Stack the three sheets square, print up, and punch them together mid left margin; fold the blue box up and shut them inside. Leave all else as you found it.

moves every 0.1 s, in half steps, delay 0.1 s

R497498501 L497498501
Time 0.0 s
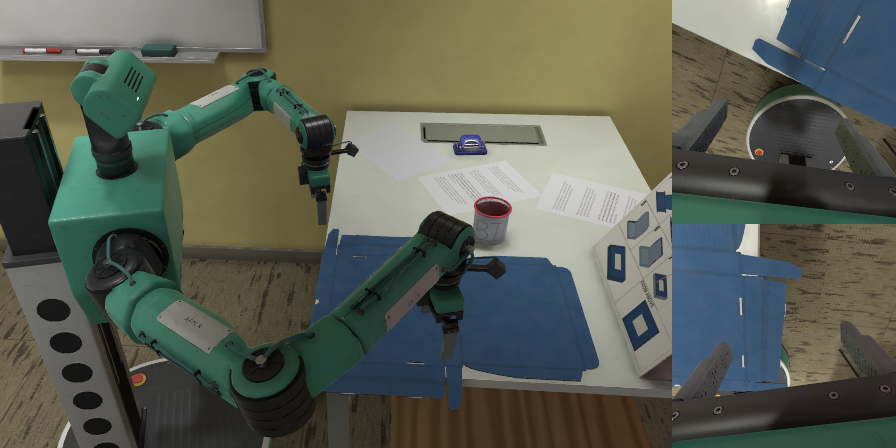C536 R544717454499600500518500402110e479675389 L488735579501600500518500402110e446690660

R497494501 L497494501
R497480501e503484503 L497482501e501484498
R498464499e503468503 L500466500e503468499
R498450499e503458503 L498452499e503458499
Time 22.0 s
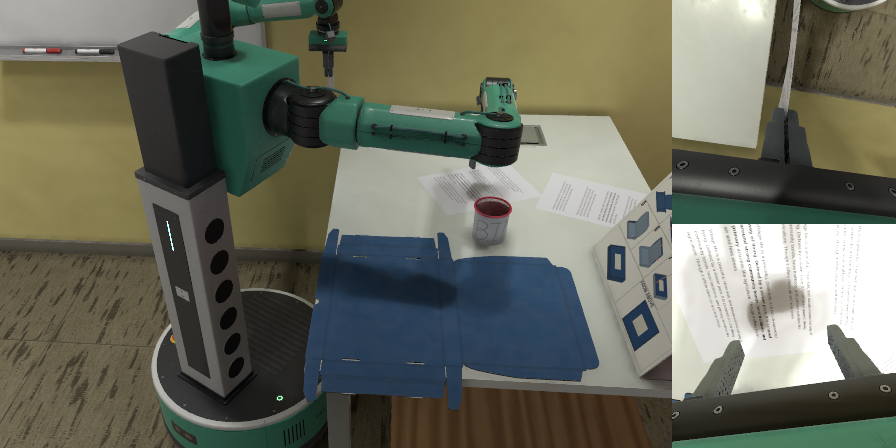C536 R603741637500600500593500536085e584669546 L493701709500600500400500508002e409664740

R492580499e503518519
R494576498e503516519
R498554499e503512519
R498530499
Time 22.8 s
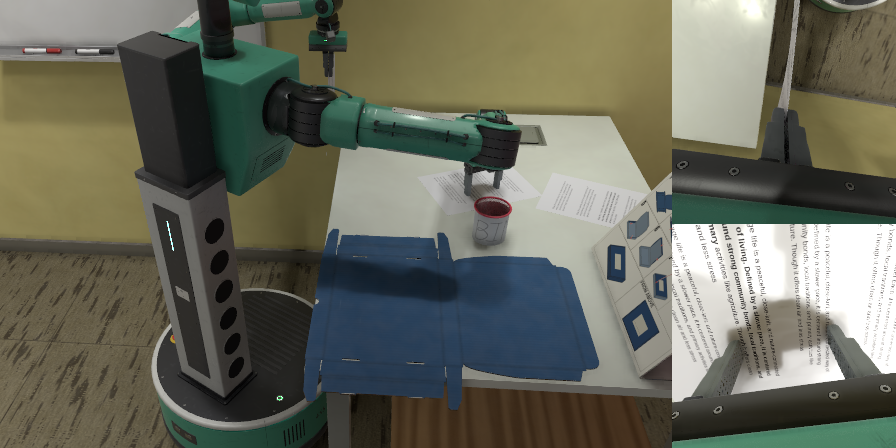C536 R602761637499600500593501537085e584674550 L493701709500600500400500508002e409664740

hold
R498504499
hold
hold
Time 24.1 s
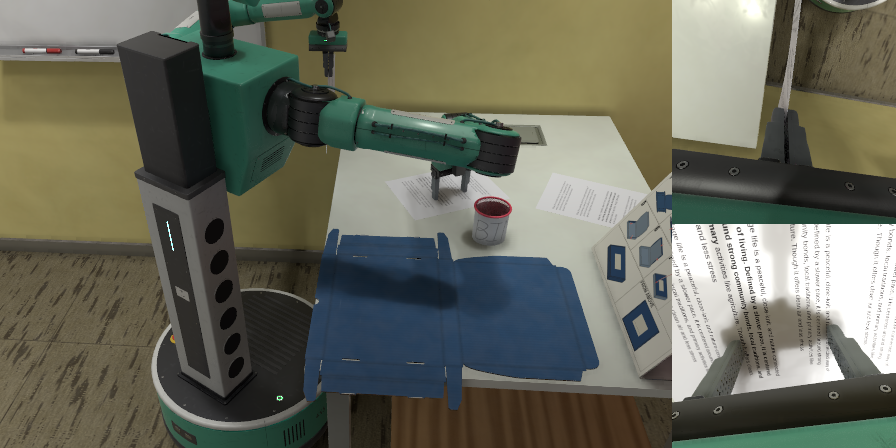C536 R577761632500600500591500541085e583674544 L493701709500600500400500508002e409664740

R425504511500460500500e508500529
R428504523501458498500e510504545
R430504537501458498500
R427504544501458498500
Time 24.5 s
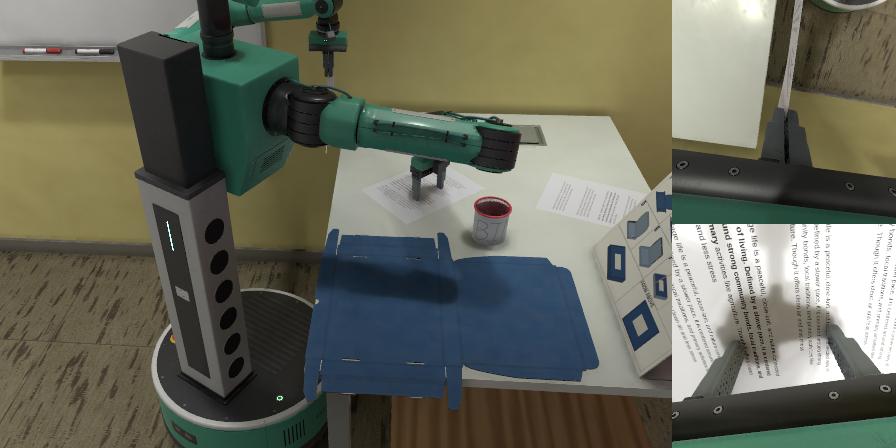C536 R562761635500600500576500565085e584675548 L493701709500600500400500508002e409664740

R427504548501460498500
R427504548501464498500
R427504548503464499500
R427504548503464499500e501512584
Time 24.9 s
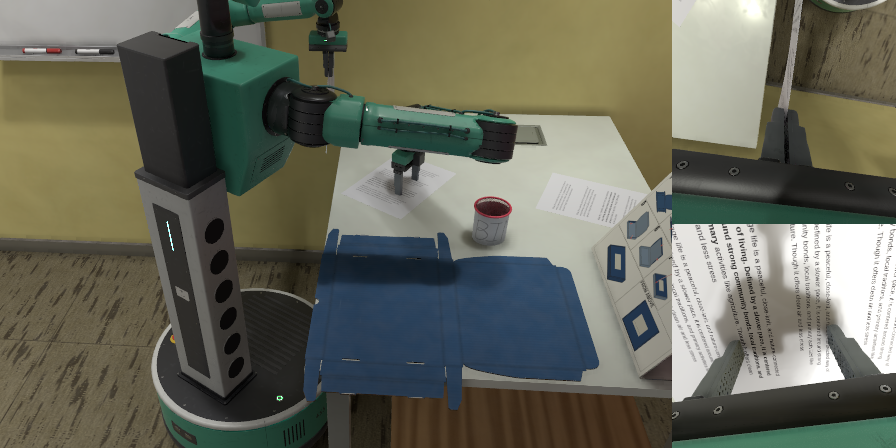C536 R547761645500600499555501584085e586678563 L493701709500600500400500508002e409664740

R426504550503462499500e499506590
R426504550503460499500e493508594
R429504549502458501500e489514588
R431504548503458499500
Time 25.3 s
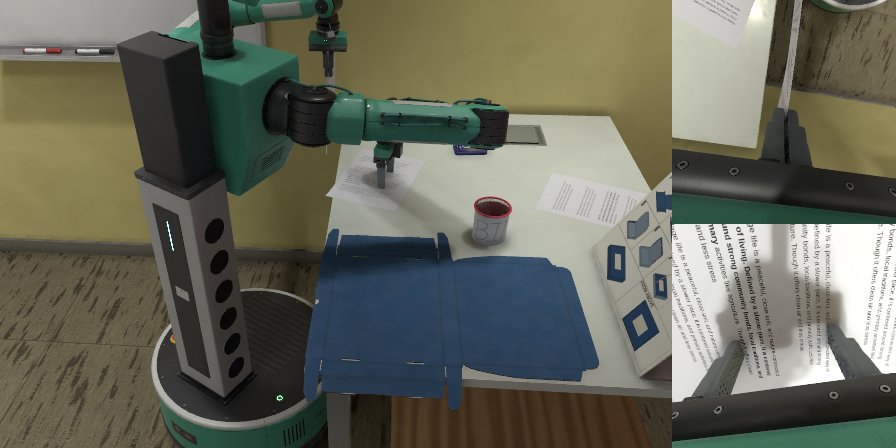C536 R533761655500600499529501596085e586679581 L493701709500600500400500508002e409664740

R430504547503460499500
R433504544503464499500
R454504529502478501500
hold
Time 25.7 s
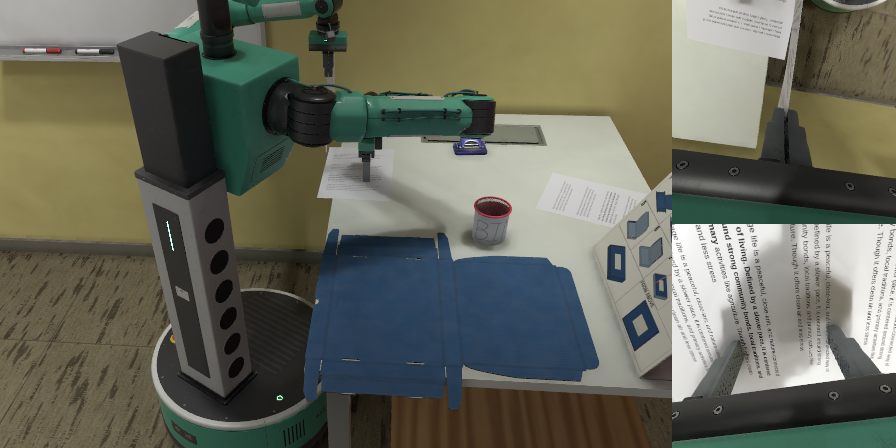C536 R519761664500600499503501600085e582681598 L493701709500600500400500508002e409664740

hold
hold
hold
R498466499
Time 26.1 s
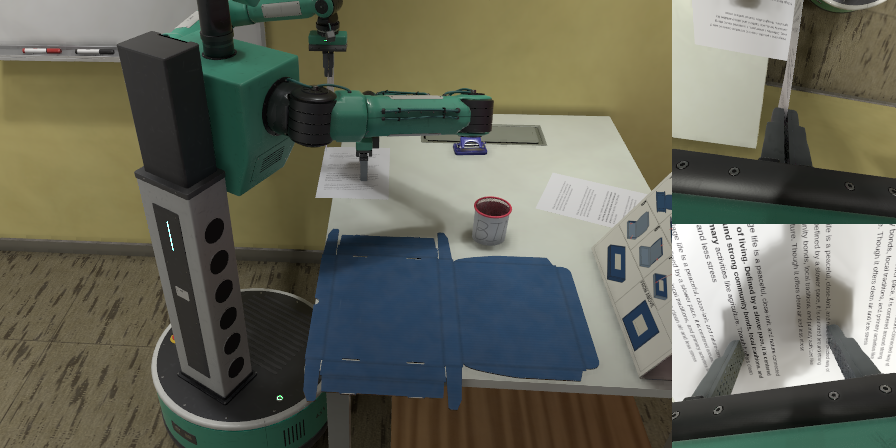C536 R518761665500600499501501600085e581682600 L493701709500600500400500508002e409664740

R505428498502500501525
R535412493502500505500
R568424482501502513500e522458418
R587430476502504518500e521462399
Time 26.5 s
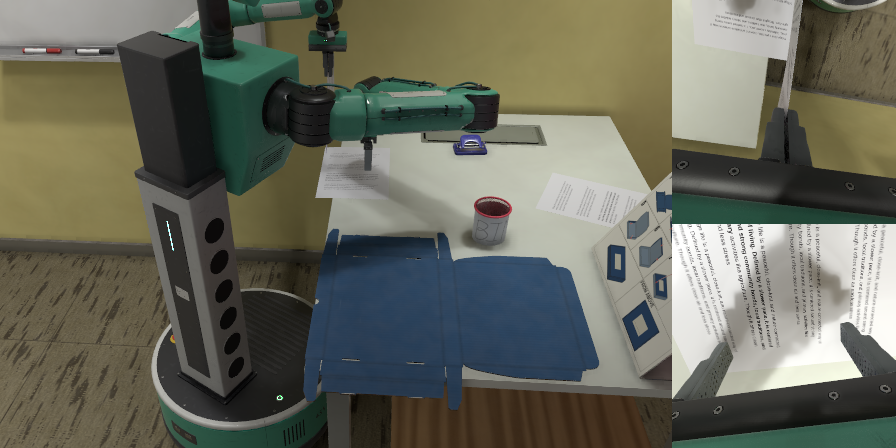C536 R523748664497600500501500600110e583676596 L493701710500600500400500508002e409664740

R589432477502504518500e515466403
R586432478502502518500
R586430478500502515500
R585430476500504515500
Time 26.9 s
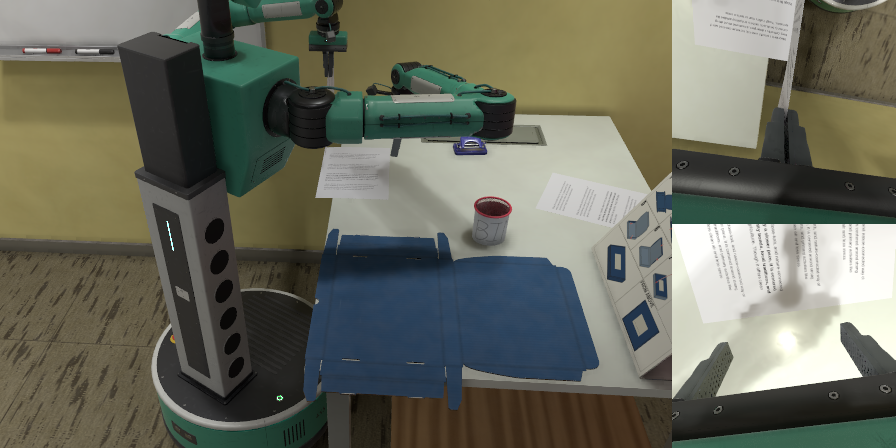C536 R542733659483599501504499600110e587669575 L493701709500600500400500508002e409664740

R584432478500504517500
R586432478500502517500
R586432478500502517500e496484466
R584432478500504517500e497486471
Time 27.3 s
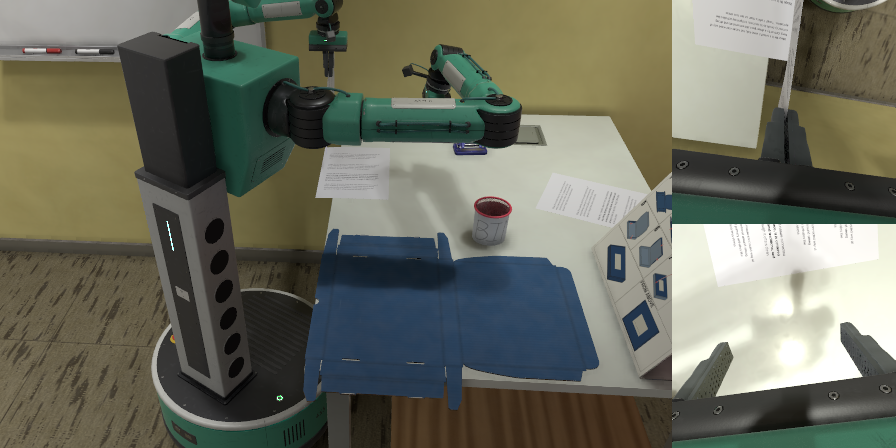C536 R560719655471596502506500600110e587666562 L493701709500600500400500508002e409664740

R577436479500504515500e498488484
R548458487501502509500e499492493
hold
R498498499
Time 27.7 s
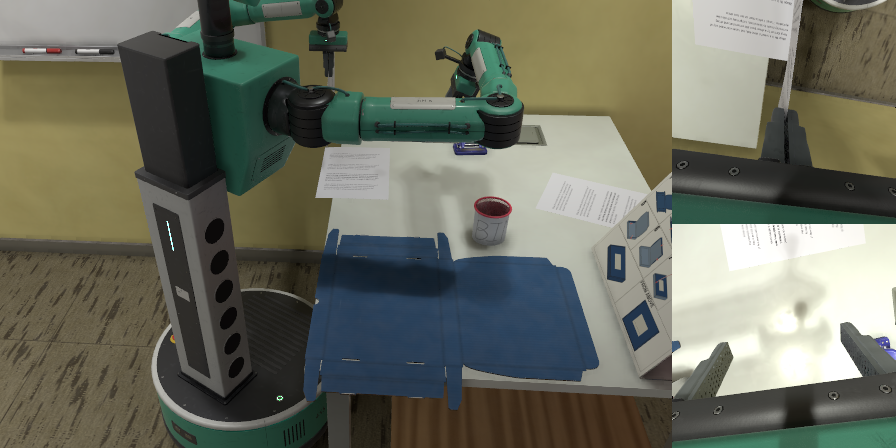C536 R574709652462593503508500600110e586663556 L493702709499600500400499508002e409664740

hold
hold
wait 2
R498500499
hold
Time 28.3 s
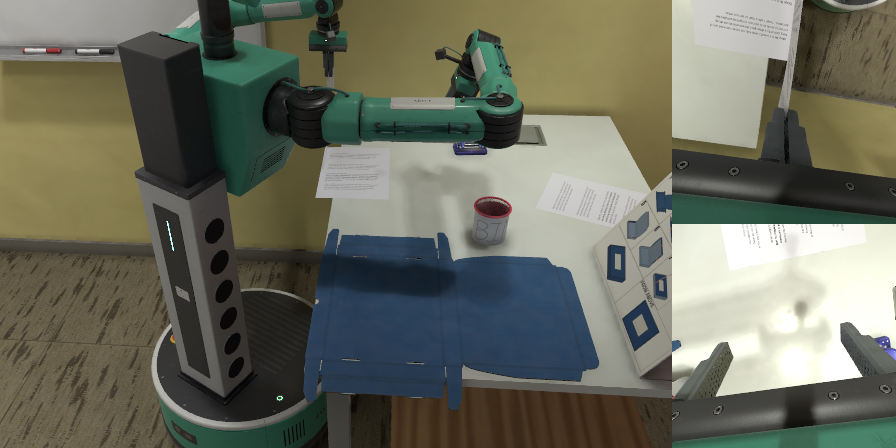C536 R574709652463593503508500600110e586663557 L493701709500600500400500508002e409664740

hold
hold
L524500473
L553500448
L568502432e585492471
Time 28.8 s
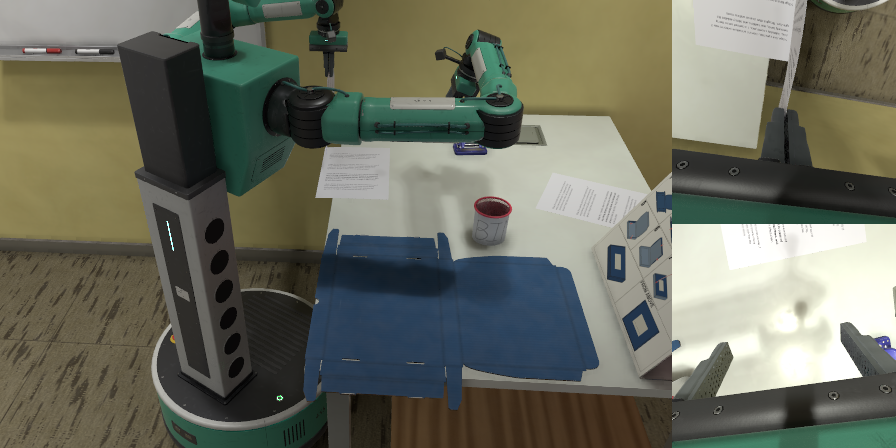C536 R574709652463593503508500600110e586663556 L495701708500600500400500507002e411664740

L568502432
L565500433
L564500435
L566502436
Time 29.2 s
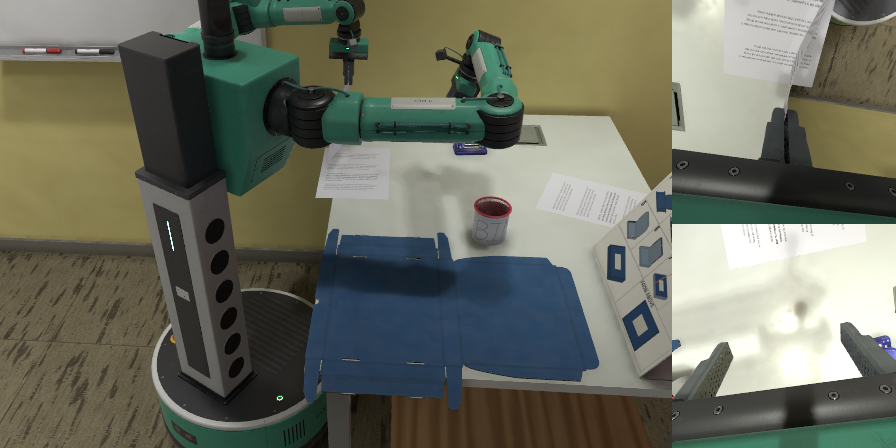C536 R574709652463593503508500600110e586663556 L510702694499600500400499508002e429663733

L566502436
L566502436e575494448
L564500435e572490445
L564500435
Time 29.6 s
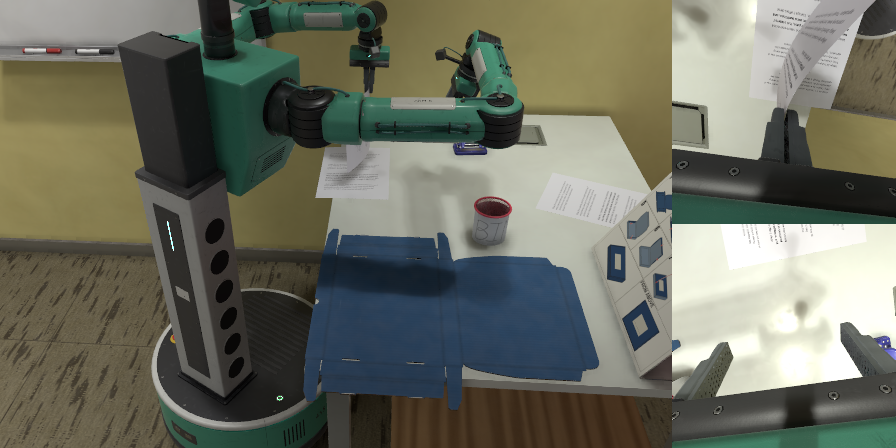C536 R574709652463593503508500600110e586663557 L525703681499600500400499508002e445662723

L566502438
L565514444
L560528457
L537534476
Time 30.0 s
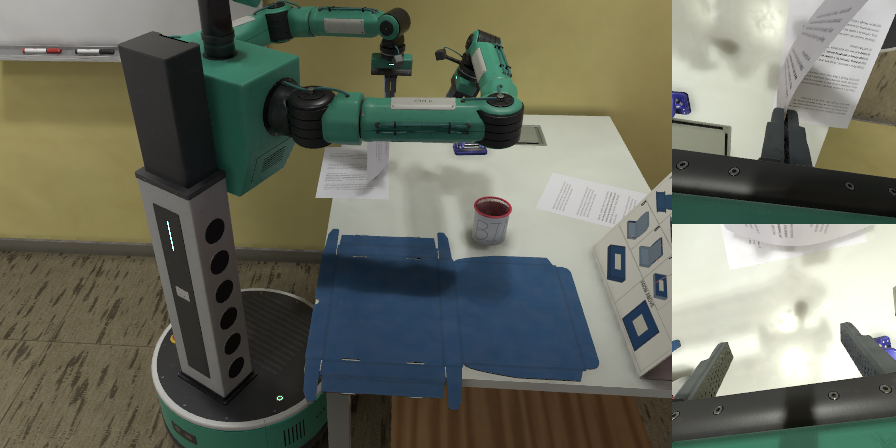C536 R574709652463593503508500600110e586663557 L539704668499600500400499508002e459662710

L511532494
L491530501500500494500
L479528504500500489500
Re501504503 L455522506498500478500e449520557
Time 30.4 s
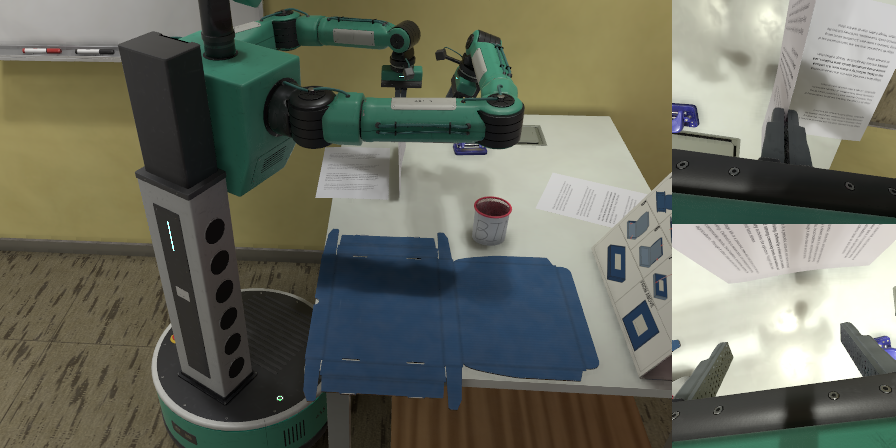C536 R574709652463593503508500600110e586663557 L544711665501600500400501508002e462666707

L431516507497500469500
L413514508496500462500
L408518509496500462500
L413524508496500462500
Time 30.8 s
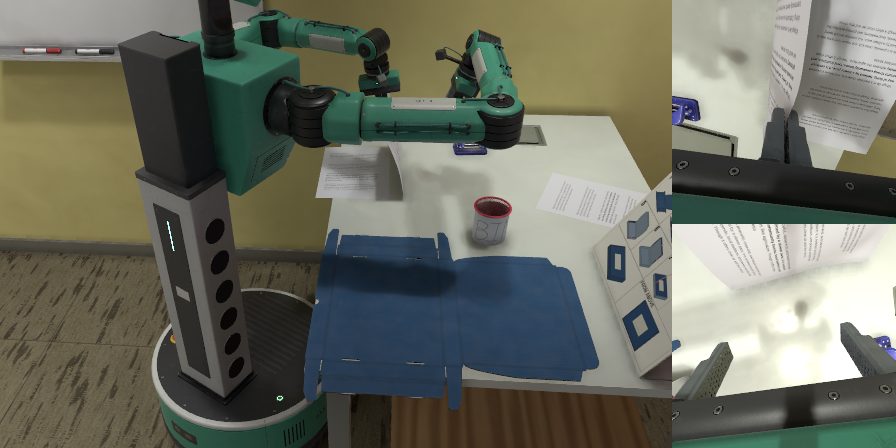C536 R574709652463593503508500600110e586663557 L532716666522598499403522507002e447671722

L418530506497500464500
L427532505497500464500
L437532507496500462500
L446534506496500462500
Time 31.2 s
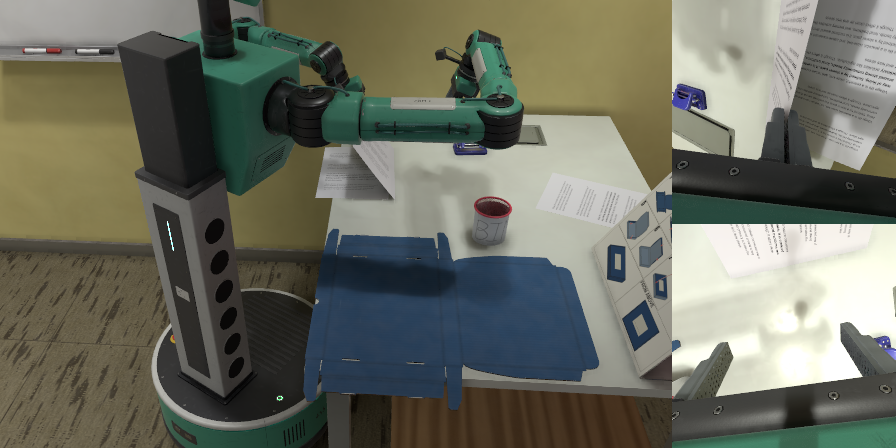C536 R574709652463593503508500600110e586664557 L515722667547588497412547507002e424680734

L451536504496500462500
L456534502498500462500
L460532503498500462500
L466530504498500467500
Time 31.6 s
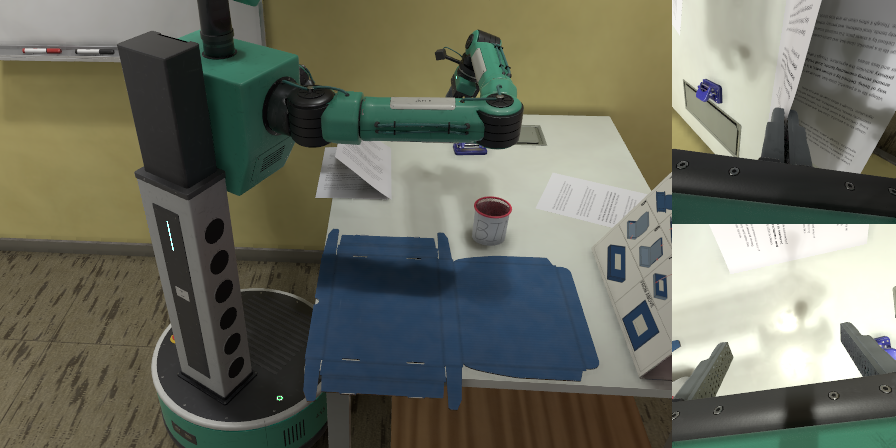C536 R574709652463593503508500600110e586664557 L504729668569572495428569505002e403695737

L469530503498500471500
L473532502498500471500
L475536503497500471500
L478540502497500471500
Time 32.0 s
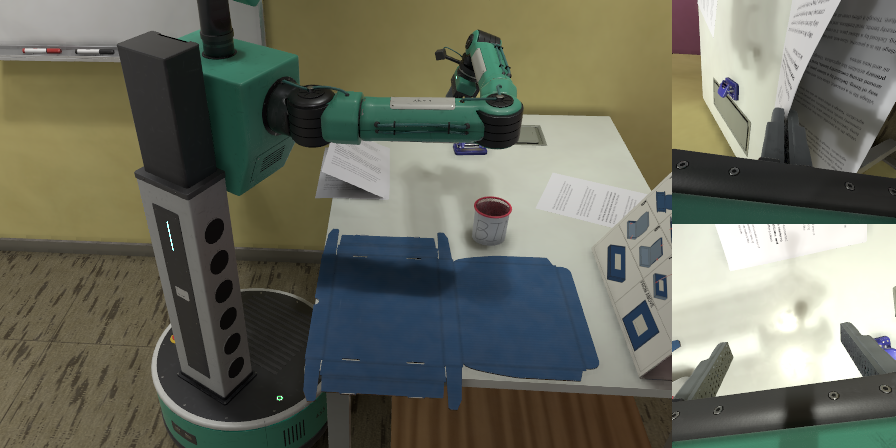C536 R574709652463593503508500600110e586664557 L498735669583555494445583504002e384709734

L480540503497500471500
L482542502499500470500
L482542502499498470500
L485542500498498473500
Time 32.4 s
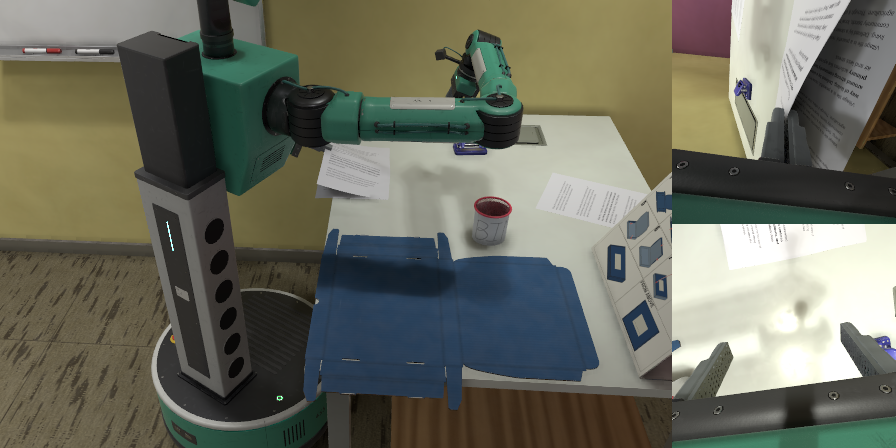C536 R574709652463593503508500600110e586664557 L494744669593537492464593503002e366723724

L489540500497500475500
L493536501499500476500
L493532501497500480500
L494520500498498488500
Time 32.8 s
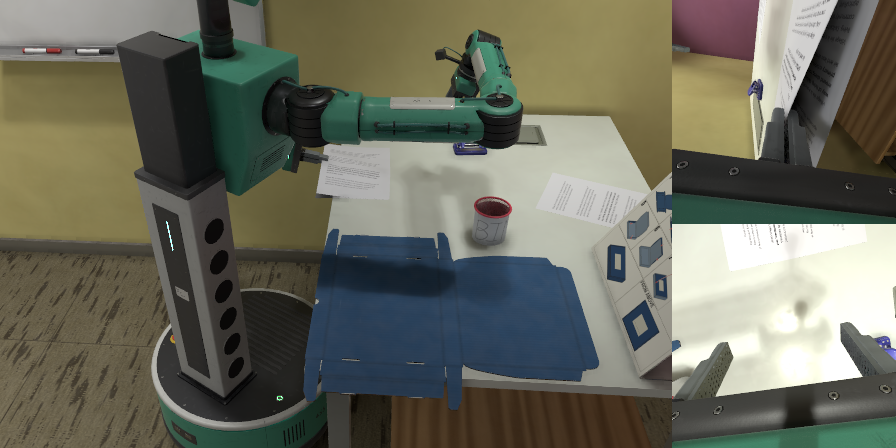C536 R574709652463593503508500600110e586664557 L492753669598519492481598502002e353736708

hold
hold
hold
hold
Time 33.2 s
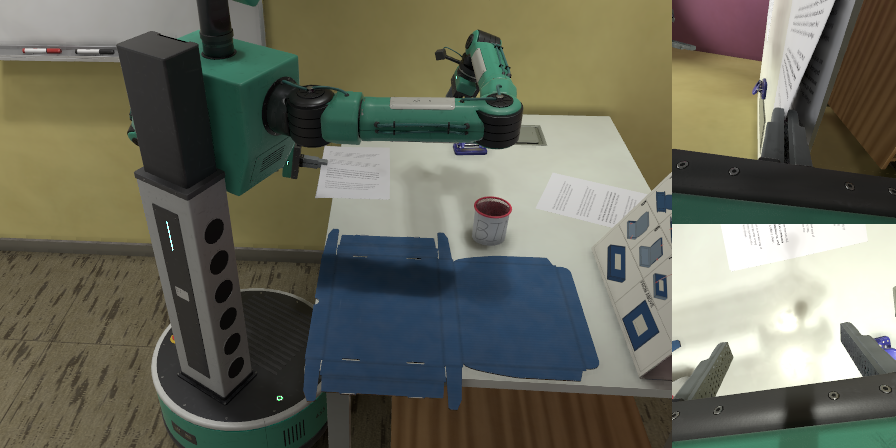C536 R574709652463593503508500600110e586664557 L491755669599514493486599501002e349741700

hold
hold
L500498500
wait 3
R461528510499500491460
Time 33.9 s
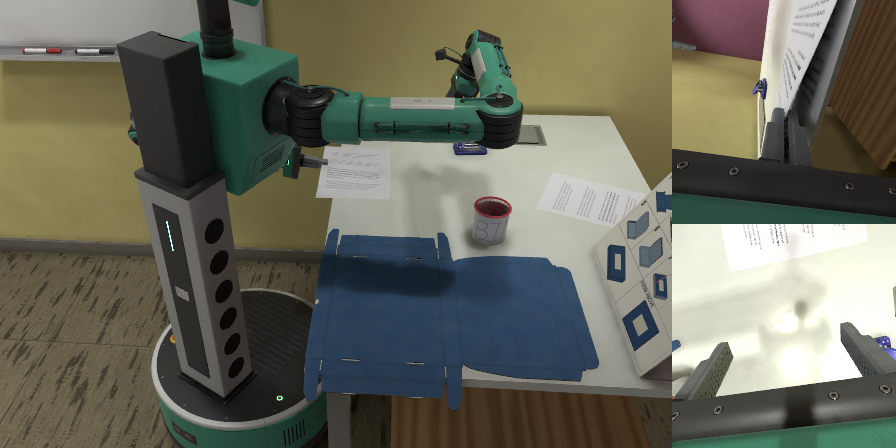C536 R574709652463593503508500600110e586664557 L491755669599514493486599501002e349741700

R427556521498500484500
R409570524499498480500
R411568525499498480500e503508540
R411568525499498480500
